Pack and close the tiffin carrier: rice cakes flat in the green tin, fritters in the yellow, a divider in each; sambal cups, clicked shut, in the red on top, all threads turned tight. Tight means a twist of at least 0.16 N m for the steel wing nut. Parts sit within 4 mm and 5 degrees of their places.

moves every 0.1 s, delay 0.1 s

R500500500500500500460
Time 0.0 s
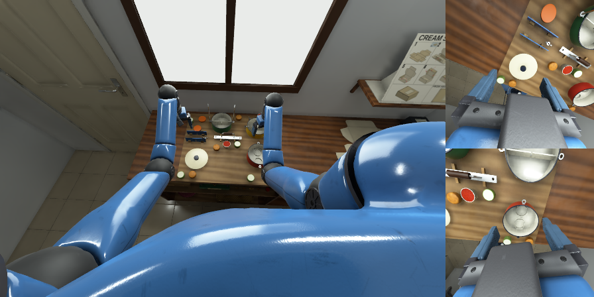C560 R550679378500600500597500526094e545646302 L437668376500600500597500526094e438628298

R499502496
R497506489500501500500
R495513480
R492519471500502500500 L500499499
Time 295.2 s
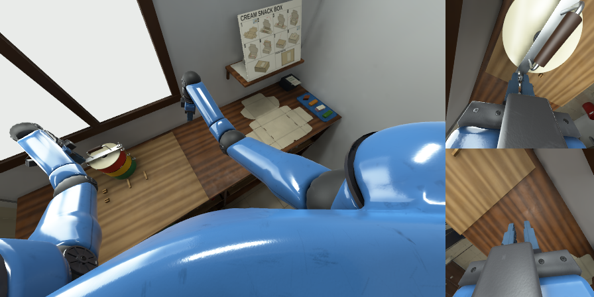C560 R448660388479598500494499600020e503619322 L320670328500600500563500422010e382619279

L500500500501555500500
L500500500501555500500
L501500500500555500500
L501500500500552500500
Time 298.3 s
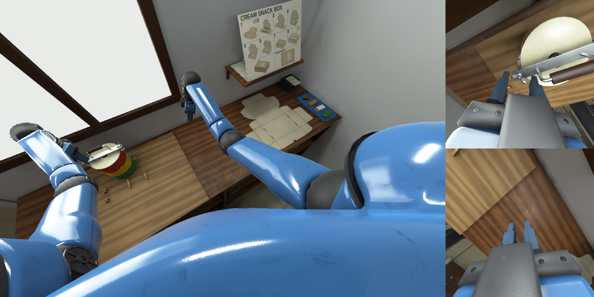C560 R448660388479598500494499600020e503619322 L320670328499600500600501507045e382620278

L500500500500446500500
L500500499500446500500
L500499499500445500500
L501499499500445499500
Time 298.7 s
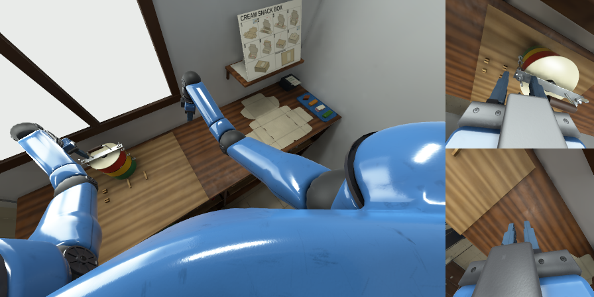C560 R448660388479598500494499600020e503619322 L320671328499600500553501585045e382619278

L501499500500445500500
L500500500500445500500
L500500500500445500500
L500499500500445500500
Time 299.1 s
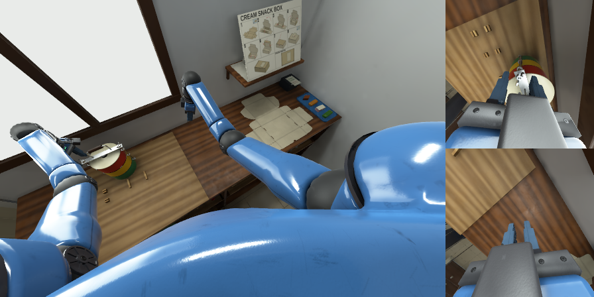C560 R448660388479598500494499600020e503619322 L320671328500600499473501596045e382619279

L500499500500445500500
L500499500500445500500
L500500500500446500500
L500500500500446500500
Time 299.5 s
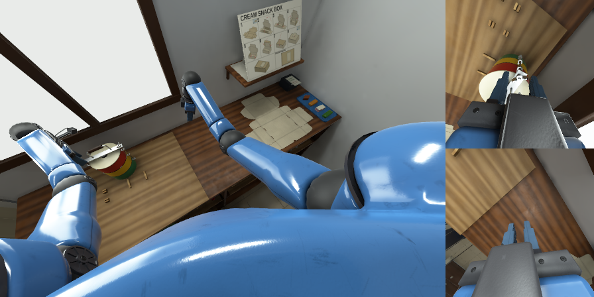C560 R448660388479598500494499600020e503619322 L320671328501600500410501545045e382619279

L500499500500445501500
L500499500500445501500
L501500500500445500500
L501500499500448500500
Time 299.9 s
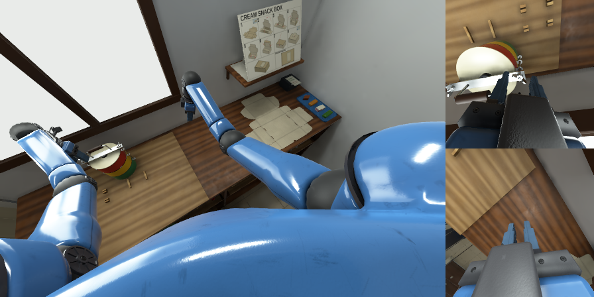C560 R448660388479598500494499600020e503619322 L320671328500600500407500463045e382619279

L500499499500466500500
hold
L500500500500498500500
L500500500500500500465
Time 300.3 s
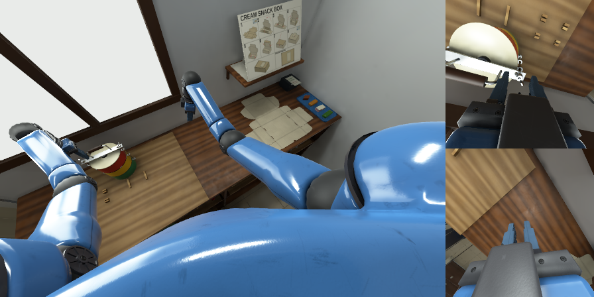C560 R448660388479598500494499600020e503619322 L320671328500600500422500437045e382619278

hold
hold
hold
hold
